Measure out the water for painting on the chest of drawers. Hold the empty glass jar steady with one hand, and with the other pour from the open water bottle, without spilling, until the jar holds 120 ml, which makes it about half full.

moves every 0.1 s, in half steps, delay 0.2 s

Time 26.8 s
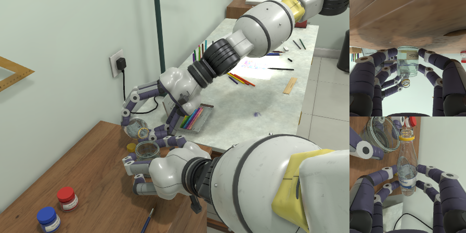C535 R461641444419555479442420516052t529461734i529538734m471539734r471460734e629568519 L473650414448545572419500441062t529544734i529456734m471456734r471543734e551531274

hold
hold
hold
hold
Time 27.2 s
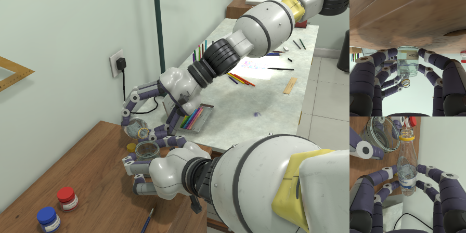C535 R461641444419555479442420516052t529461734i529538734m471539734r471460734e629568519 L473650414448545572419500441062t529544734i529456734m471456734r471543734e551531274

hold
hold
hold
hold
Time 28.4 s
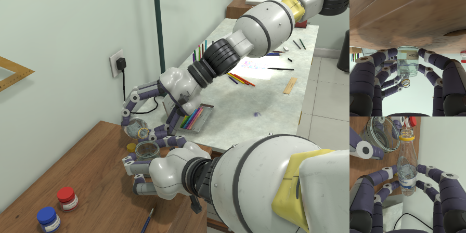C535 R461641444419555479442420516052t529461734i529538734m471539734r471460734e629568519 L473650414448545572419500441062t529544734i529456734m471456734r471543734e551531274

R500496502498500500500
R500494502494500499500e503496506
R499490506486500498500e503498510 Le500500500
R497486508479502496500e508502517
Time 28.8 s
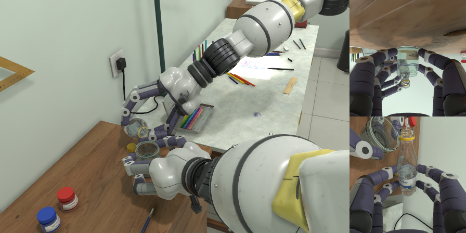C535 R461641445419554479442420517052t529461734i529538734m471539734r471460734e629568519 L473650414448545572419500441062t529544734i529456734m471456734r471543734e551531274

R497484512473504495500e509508521
R496482513469504496500
R494482517469504494500
R494484519469504494500 Lt500496499i500508498m500507498r500492498
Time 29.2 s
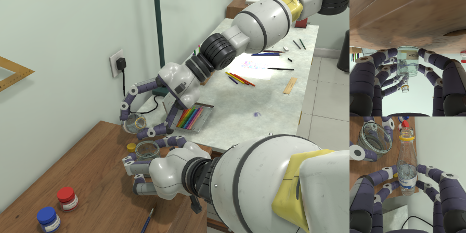C535 R461638446420553471440427532052t529461734i529538734m471539734r471460734e630569522 L473650414448545572419500441062t529544734i529456734m471456734r471543734e552531274

R492482517469504496500 Lt500499500i500503500m500502500r500497500
R492486519471504495500 Lt500501500i500499500m500499500r500501500
R492488519469506494500 Lt500503500i500497500m500496500r500503500
R492490519469506494500 Lt500505500i500495500m500495500r500505500
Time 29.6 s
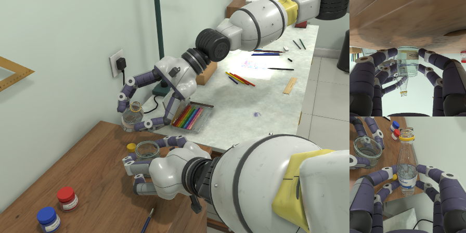C535 R459634449422550462437440550052t529461734i529538734m471539734r471460734e632575526 L473650414448545572419500441063t529545734i529456734m471456734r471544735e551531274

R492494517469506494500 Lt500518500i500481500m500483500r500518500
R490494517471506495500 Lt500527500i500472500m500473500r500528499
R490496515471508493500 Lt500526500i500472500m500472500r500528500
R490498515469508494500 Lm500482500r500517500
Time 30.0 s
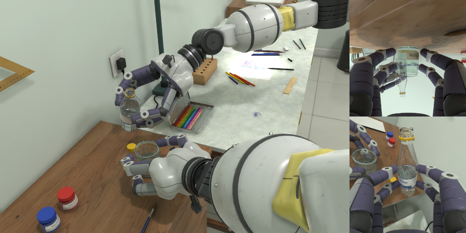C535 R458632453424546454436459564052t529461734i529538734m471539734r471460734e634585527 L473650414448545572419500441086t529557734i529445735m471446735r471555735e551531274

R492502515469508494500 L503496496
R492508517471508493500 L507492489i500498500
R494510515475508493500 L515484478
R493512511477508493500 L522478469
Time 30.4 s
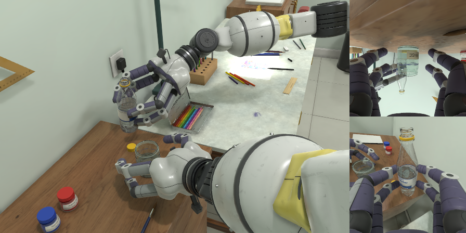C535 R455632456425540448437479575052t529461734i529538734m471539734r471460734e634593525 L474649413447545572419500441129t529577734i529423735m471423735r471577735e552531273

R493516509481506494500 L528470462
R495520507483506494500e498516486 L529466460
R497524504490504497500e501512492 L527464460
R499522504e501512494 L527460458
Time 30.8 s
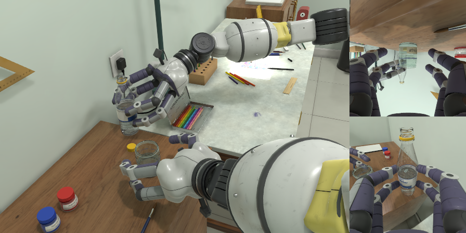C535 R454635458425535444440496580051t529461734i529538734m471539734r471460734e634599521 L479644406447545572419500441129t529577734i529422735m471423735r471577735e556527266

R500516502500502500500 L529460460
R498506500 L528458464
R500504500 L526458465
L520462469
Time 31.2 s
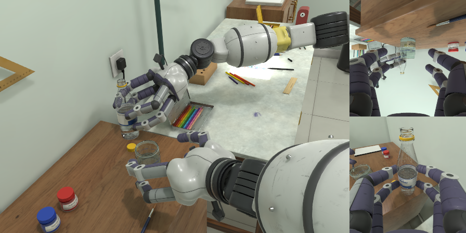C535 R454639459424534445441500581051t529461734i529538734m471539734r471460734e635601520 L485635397447545572419500441129t529577734i529422735m471423735r471577735e565522255

L517468476
L512476482
L508484487
L505490491
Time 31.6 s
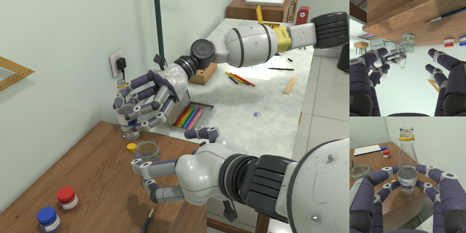C535 R454640459424534445441500581051t529461734i529538734m471539734r471460734e635601520 L490627391447545572419500441129t529577734i529422735m471423735r471577735e574517247

hold
L500498500
hold
hold
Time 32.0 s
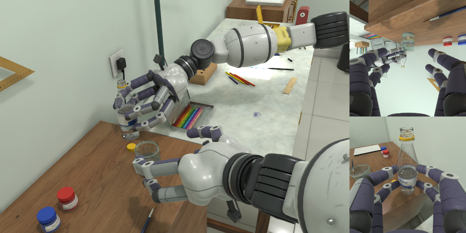C535 R454640459424534445441500581051t529461734i529538734m471539734r471460734e635601520 L491626389448545572419500441129t529577734i529422735m471423735r471577735e576516244

hold
hold
hold
hold
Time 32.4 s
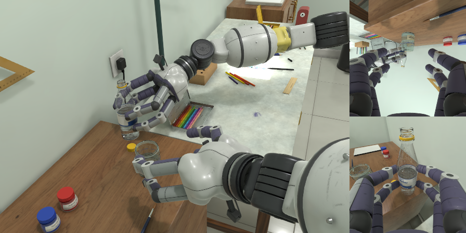C535 R454640459424534445441500581051t529461734i529538734m471539734r471460734e634601519 L491625389448545572419500441129t529577734i529422735m471423735r471577735e576516245

Rt500504499i500495499m500495499r500505499
R500500500t500501500i500499500m500499500r500501500
Rt500498500i500502500m500502500r500498500
Rt500496500i500504500m500504500r500496500
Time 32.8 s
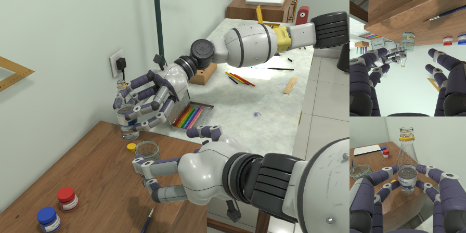C535 R454640459424534445441500581052t529461734i529539734m471539734r471460734e634601519 L491625389448545572419500441129t529577734i529422735m471423735r471577735e576516245

Rt500492500i500507500m500507500r500492500
Rt500492500i500508500m500508500
Rt500495500i500505500m500505500r500496500
Rt500499500m500502500
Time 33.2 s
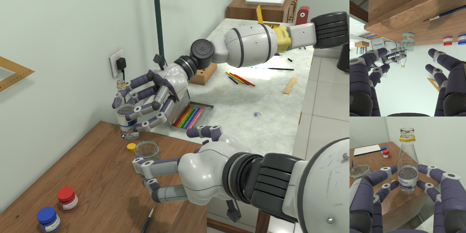C535 R454640459424534445441500581064t529455735i529544734m471545734r471454734e634601519 L491625389448545572419500441129t529577734i529422735m471423735r471577735e576516245

R502500504t500489500i500511500m500511500r500489500
R507496507t500477500i500523500m500523500r500477500
R516492512t500475500i500526500m500526500r500474500
R528486519m500518500r500482500
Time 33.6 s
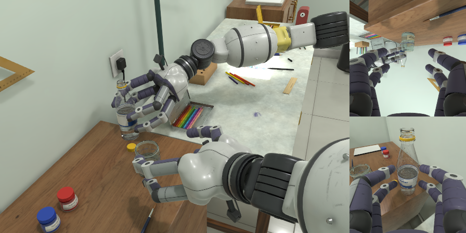C535 R454640459424534445441500581080t529446735i529552734m471553734r471447734e635601520 L491625389448545572419500441129t529577734i529422735m471423735r471577735e576516245

R537478526t500493500i500509500
R544474531
R546468531
R544466531
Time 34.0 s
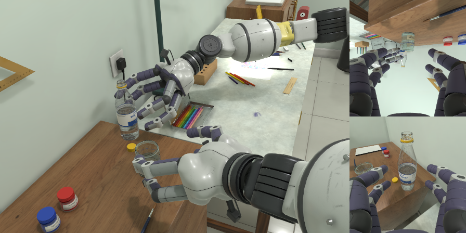C535 R460636464423534446442499582124t529425735i529575734m471575735r471425735e639601531 L491625389448545572419500441129t529577734i529422735m471423735r471577735e576516244

R544464531e530478561
R542464529e531478555
R540462527e528478549
R535464526e527482541
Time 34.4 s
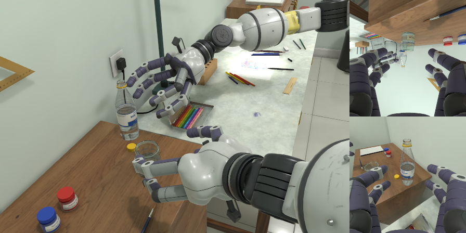C535 R470629471423534446443499582125t529425735i529575734m471575735r471425735e647597547 L491625389448545572419500441129t529577734i529422735m471423735r471577735e577516244

R529468521e524484533
R524472515e519488526
R518480512e512494517
R509486509e507496509
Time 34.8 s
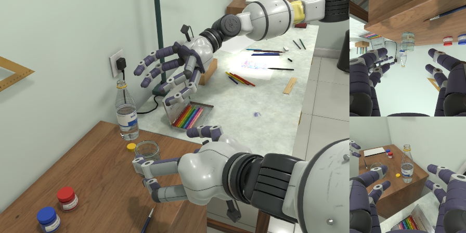C535 R477623476423534446442499582125t529425735i529575734m471575735r471425735e653591558 L491625389448545572419500441129t529577734i529422735m471423735r471577735e576516244

R504492503e502500504
Re500502500
hold
R500498500
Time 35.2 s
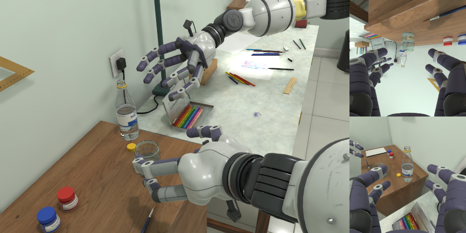C535 R479620478424534445441500581125t529425735i529575734m471575735r471425735e655589561 L491626389448545572419500441129t529577734i529422735m471423735r471577735e576516244

hold
hold
hold
hold
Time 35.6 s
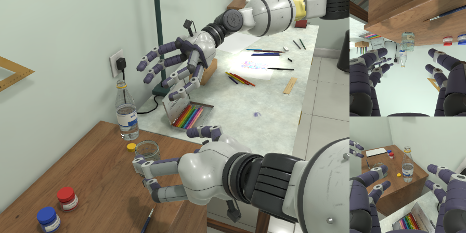C535 R479620478424534445441500581125t529425735i529575734m471575735r471425735e655589561 L491625389448545572419500441129t529577734i529422735m471423735r471577735e576516245

hold
hold
hold
hold
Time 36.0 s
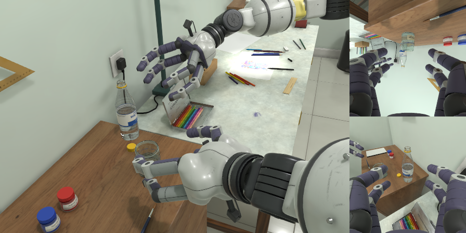C535 R479620478424534445441500581125t529425735i529575734m471575735r471425735e655589561 L491625389448545572419500441129t529577734i529422735m471423735r471577735e576516245

hold
hold
hold
hold
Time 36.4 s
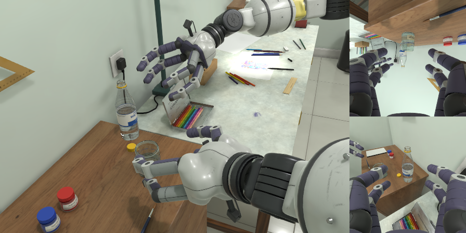C535 R479620478424534445441500581125t529425735i529575734m471575735r471425735e655589561 L491625389448545572419500441129t529577734i529422735m471423735r471577735e576516245

hold
hold
hold
hold
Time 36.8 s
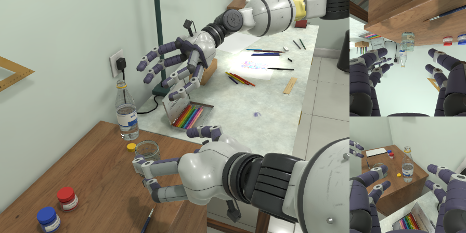C535 R479620478424534445441500581125t529425735i529575734m471575735r471425735e655589561 L491625389448545572419500441129t529577734i529422735m471423735r471577735e576516245

hold
hold
hold
hold
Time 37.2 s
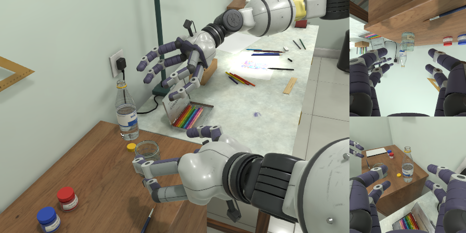C535 R479620478424534445441500581125t529425735i529575734m471575735r471425735e655589561 L491625389448545572419500441129t529577734i529422735m471423735r471577735e576516245

hold
hold
hold
hold
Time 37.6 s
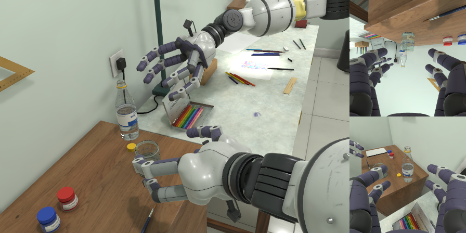C535 R479620478424534445441500581125t529425735i529575734m471575735r471425735e655589561 L491625389448545572419500441129t529577734i529422735m471423735r471577735e576516245

hold
hold
hold
hold
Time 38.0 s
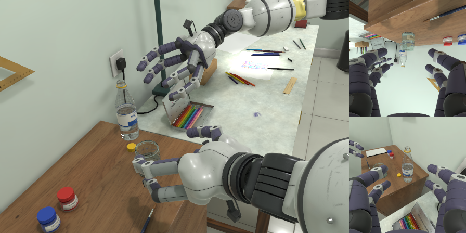C535 R479620478424534445441500581125t529425735i529575734m471575735r471425735e655589561 L491625389448545572419500441129t529577734i529422735m471423735r471577735e576516245

hold
hold
hold
hold
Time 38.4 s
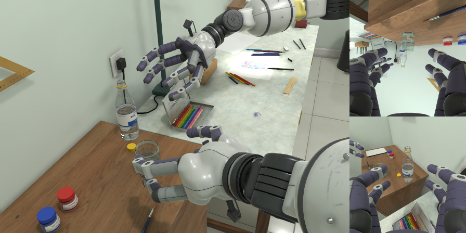C535 R479620478424534445441500581125t529425735i529575734m471575735r471425735e655589561 L491625389448545572419500441129t529577734i529422735m471423735r471577735e576516245

hold
hold
hold
hold
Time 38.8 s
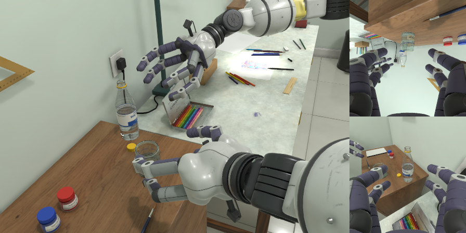C535 R479620478424534445441500581125t529425735i529575734m471575735r471425735e655589561 L491625389448545572419500441129t529577734i529422735m471423735r471577735e576516245

done
